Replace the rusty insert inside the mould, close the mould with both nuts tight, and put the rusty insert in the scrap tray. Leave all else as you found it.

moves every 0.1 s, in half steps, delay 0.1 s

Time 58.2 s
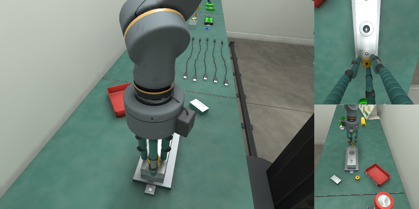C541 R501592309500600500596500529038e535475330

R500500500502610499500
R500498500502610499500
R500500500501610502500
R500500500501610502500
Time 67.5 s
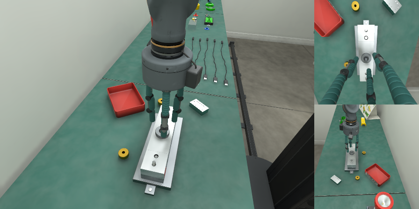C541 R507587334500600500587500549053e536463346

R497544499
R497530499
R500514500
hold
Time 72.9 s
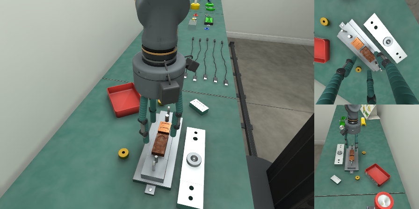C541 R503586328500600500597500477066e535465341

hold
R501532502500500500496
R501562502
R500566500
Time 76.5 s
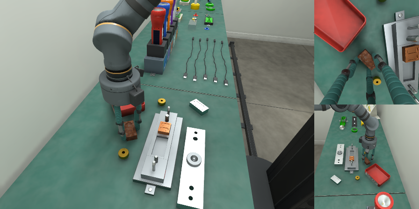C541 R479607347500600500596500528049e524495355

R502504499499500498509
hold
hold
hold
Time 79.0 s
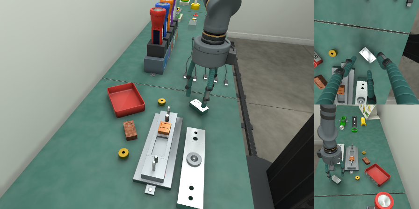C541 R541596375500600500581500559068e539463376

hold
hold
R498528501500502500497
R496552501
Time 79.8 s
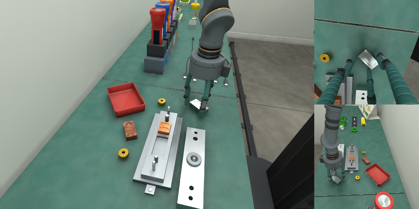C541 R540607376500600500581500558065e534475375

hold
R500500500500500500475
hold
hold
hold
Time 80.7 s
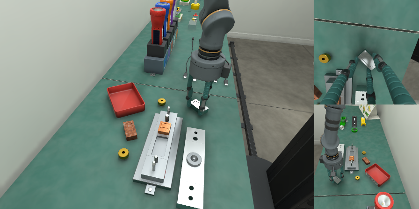C541 R540607376500600500581500558050e534475375

hold
hold
R500484500
R497464499500504500500
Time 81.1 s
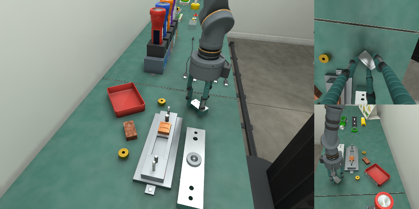C541 R540606376500600500581500558049e534473375

R492436488502516499500
R479414471502530499500
R458416445500538500500
R440432423500542500500e529446450
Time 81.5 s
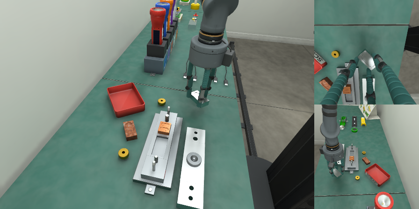C541 R535590369500600500591500541049e541458371

R426456409500542500500e515476440
R420474403501544502500
R421490400501544502500
R424504401499544503500
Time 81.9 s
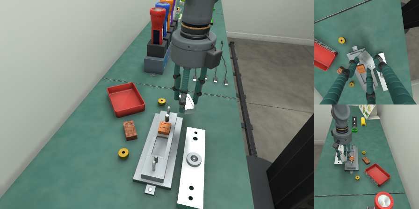C541 R519584349501600501600499510049e541456357

R424518403499544503500
R430530412499540503500
R448538435499530503500
R468542462499518503500
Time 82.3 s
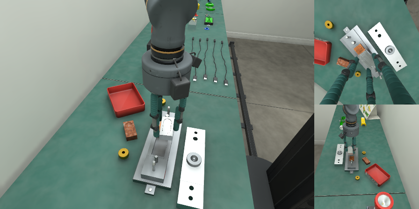C541 R505590330501600501598499481049e535467343

R487528486499508503500
R497512497
R501502502
R501500502500500500500
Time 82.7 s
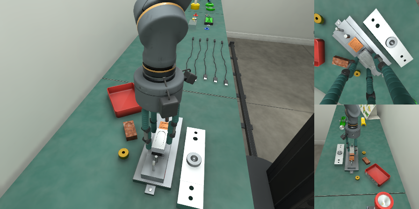C541 R503594328500600500597500477049e533472342

hold
hold
hold
R502504499499500509500
R501510497495500516500
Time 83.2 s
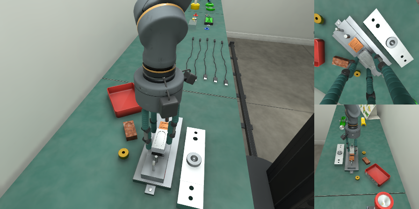C541 R503594328499600500597501477049e534471341

R504512499496500512500
R503510501
R503506501
R503502501
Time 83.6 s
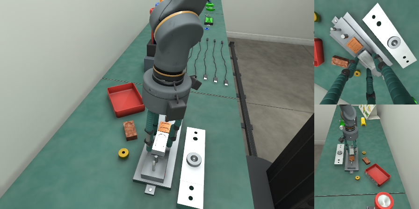C541 R503597328492600498597507477049e534472341

R505498502
R505498502
R503500503502500493500
R501502502502500489500
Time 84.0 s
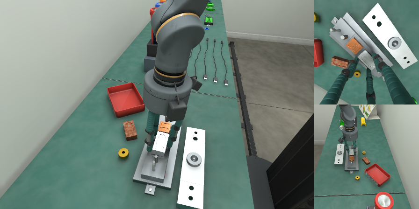C541 R504597328492600498597508477049e534472342

R501502502502500489500
R503502501503500490500
hold
hold
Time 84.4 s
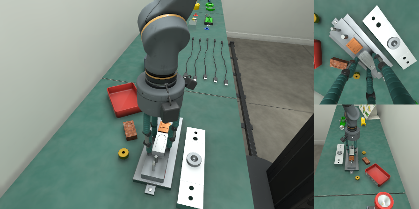C541 R503598328500600500597500477049e532475341

hold
R503500501
R500504500
R500506500
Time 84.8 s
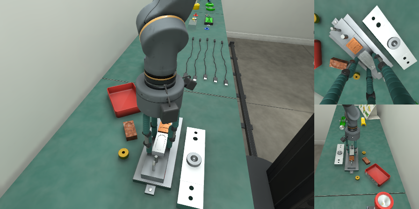C541 R503599328500600500597500477049e532475341

R500504500
hold
hold
R500502500502500499510
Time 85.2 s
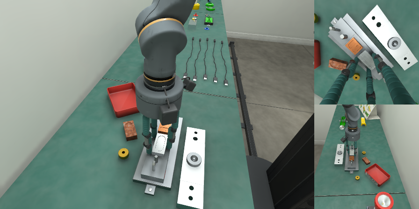C541 R503599328500600500597500477049e532476341

R500502500502500499509
hold
hold
hold
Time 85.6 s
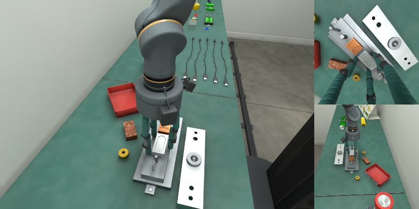C541 R503600328500600500597500477058e532476341

hold
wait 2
R500482500500500500497
R500458500500496500500
R504426499500478500500
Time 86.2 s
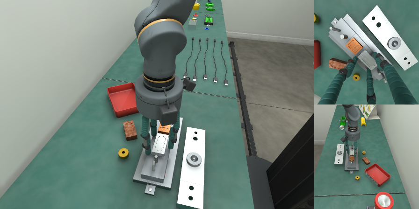C541 R503597328500600500597500477056e533472341

R515408495500460500500
R552422478499446498500
R591458462499440498500
R605504455500436500500
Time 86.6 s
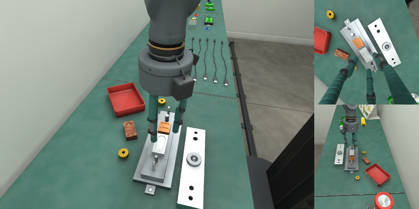C541 R510581325500600500600500508055e543458340

R596540460501440497500
R562558477501454497500
R526560491499470498500
R508542499499486498500
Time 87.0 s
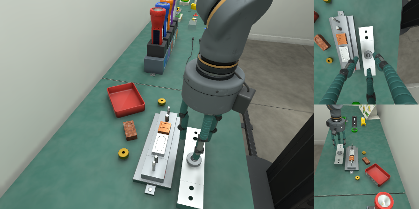C541 R527589318500600501589500546055e545462331

R503520501
hold
hold
R498500501
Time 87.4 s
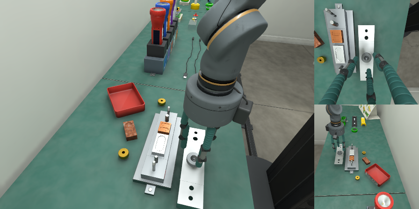C541 R528593318500600500587500549055e544464331

hold
hold
hold
R500524500500500500496
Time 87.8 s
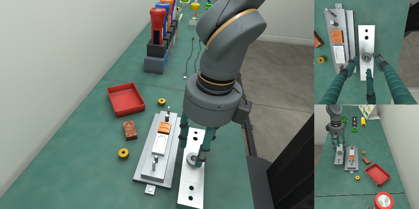C541 R528593318500600500587500549055e544464331

R497546499
R499546498
R499530498
R500516500
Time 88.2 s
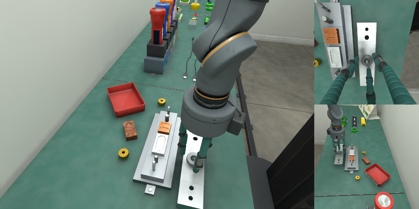C541 R527602318501600500587499549051e541472329

hold
R500500500
R500500500500500500478
hold
hold
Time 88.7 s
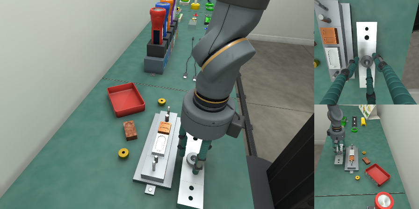C541 R527603318500600500587500549049e541473329

hold
hold
hold
hold
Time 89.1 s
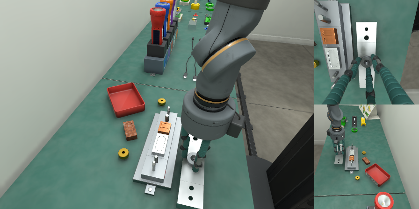C541 R528603318501600500587499549039e541473329

hold
hold
hold
R498484501
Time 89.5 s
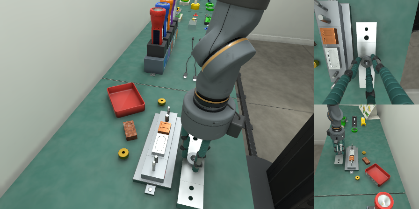C541 R528603318500600500587499549039e541473329

R498466501
R493440504
R485418512
R467416526
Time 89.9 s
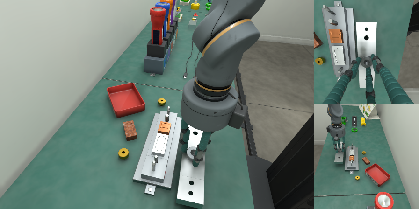C541 R526592319500600500587499549039e544463332

R450426538
R436446547
R429460552
R438482547
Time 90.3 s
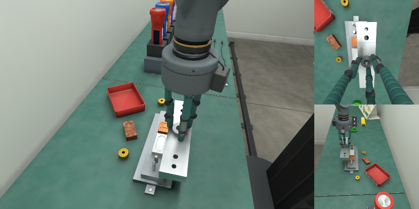C541 R513580329501600500587499549039e542457344

R453496535499502503500
R475506519
R491506505
R501504497
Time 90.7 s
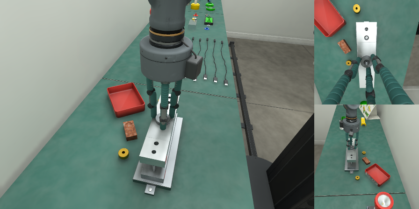C541 R506581334500600500588500548039e539460348

R501502497
R502500499
hold
hold
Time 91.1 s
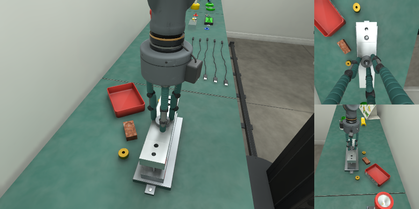C541 R506582334500600500588500548039e539461348

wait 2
R501502502
R501508502
R503512501
R502512499
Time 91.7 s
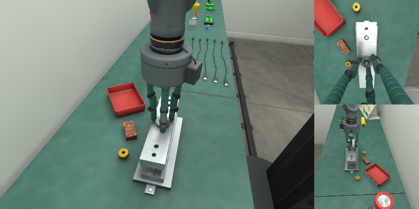C541 R506584334500600500588500548039e538462347

R502510499
R500506500
R501506502
R500504500500502500500
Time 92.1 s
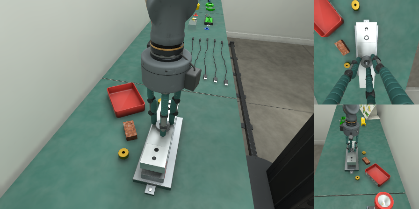C541 R506587334500600500588500548039e537465347

R502500499
hold
hold
hold
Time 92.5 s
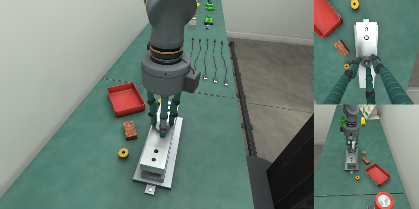C541 R506588334500600500588500548039e536465347

R500510500
R500524500
R500524500
R500514500
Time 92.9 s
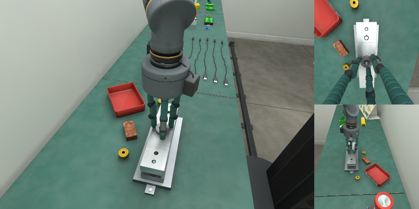C541 R506592334500600500588500548039e535469346

hold
hold
hold
R502504499500500500510
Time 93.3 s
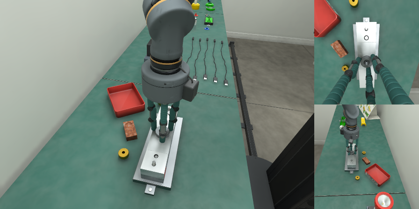C541 R506593334500600500588500548039e535469346

R502504499500500500509
hold
hold
hold
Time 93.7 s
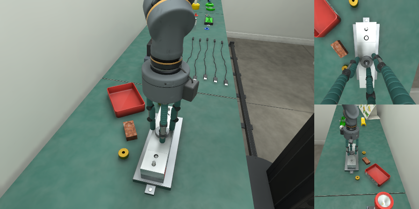C541 R506593334500600500588500548047e535469346

hold
R501474502
R496450499500496500500
R473452490500480500497
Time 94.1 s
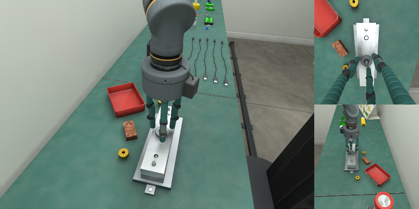C541 R506588334500600500587500548048e536465347

R447474482500460500500
R422504476499446498500
R412528471499440498500
R414542472500440500500
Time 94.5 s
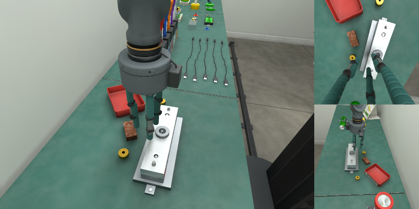C541 R491587329501600500565499576045e531474345

R426548475501446502500
R448546484499462503500
R470540491499476503500
R486526496
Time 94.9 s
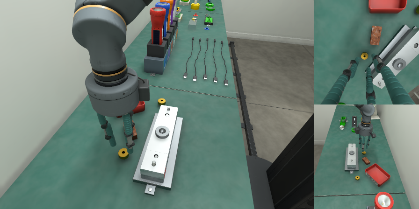C541 R480597325502600500539499592045e527492341

R495514498
R497506499
hold
hold
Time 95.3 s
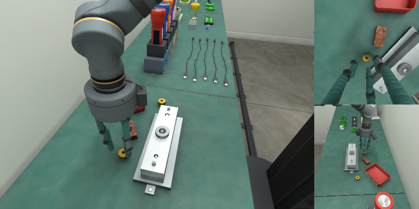C541 R479598325501600500538500593045e527494341

hold
hold
R500524500500500500497
R501548502
R501548502
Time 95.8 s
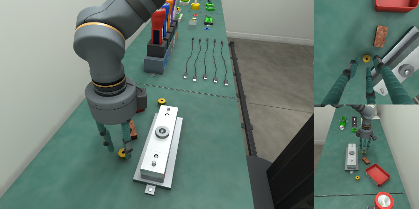C541 R479603325501600500538500593042e526499341

R498534501
R499516498
hold
R500500500
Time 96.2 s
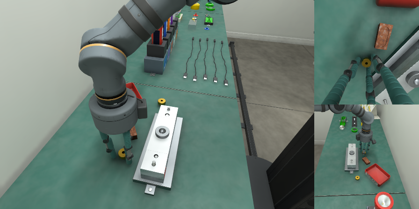C541 R479608325501600500538500593042e526503341

R501500502501500502478
hold
R500500500
hold
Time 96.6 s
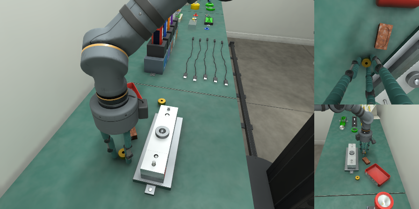C541 R479608325500600500538500593029e526502341

hold
hold
hold
hold
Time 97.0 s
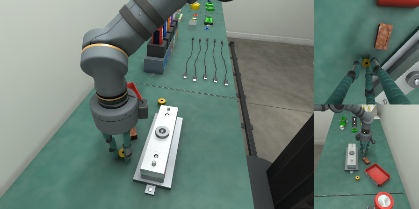C541 R479608325500600500538500593028e526502341

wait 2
R508464493500488500500
R519428483500474500500
R539404472499466498500
R558400461499462498500
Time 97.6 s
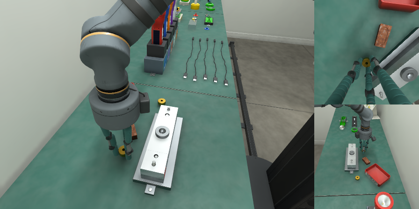C541 R482598323499600500526500597028e528487340

R570404451499460498500
R573418447501462497500
R561448456501470497500
R546480467501480497500
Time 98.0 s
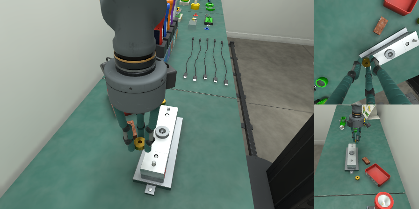C541 R496579313499600500498500600028e538468335

R526500483
R508506493
R500506500
hold
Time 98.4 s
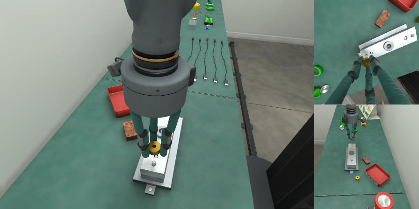C541 R501579309500600500492500600028e539468333

hold
hold
R500522500
R500542500
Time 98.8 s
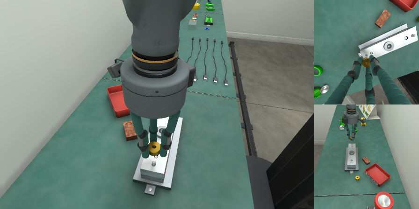C541 R501581310500600500492500600028e539469333

R499544498
R499534498
R500524500
R501514502
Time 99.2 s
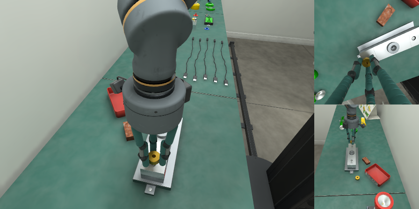C541 R501589309500600500492500600028e537474332

R500506500
hold
hold
hold
R500504500
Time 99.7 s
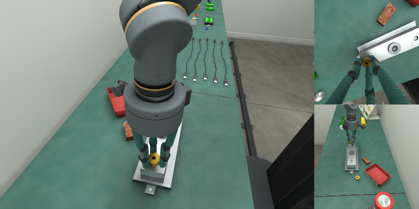C541 R501590309500600500492500600028e537475332

R500508500500506500500
R500508500500544500500
R500502500500586500500
R500502500500606500500
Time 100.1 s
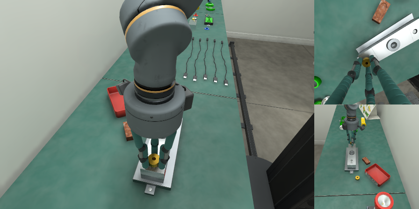C541 R501591309500600500525500597028e536476331

R500502500500610500500
R500502500500610500500
R500502500500608500500
R500502500500610500500
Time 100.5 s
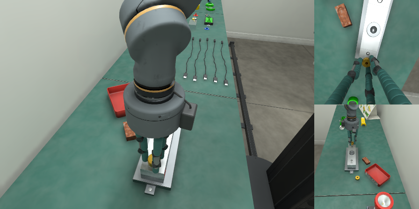C541 R501591309500600500588500548028e536475331

R500502500502610499500
R500502500502608499500
R500502500502608499500
R500502500502610499500
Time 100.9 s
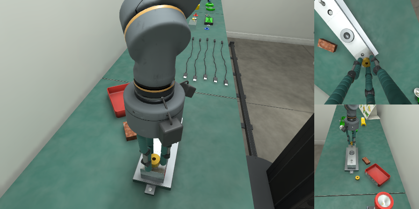C541 R501591309500600500595500469028e536474330

R500502500502610499500
R500502500502610499500
R500502500502610499500
R500502500502608499500
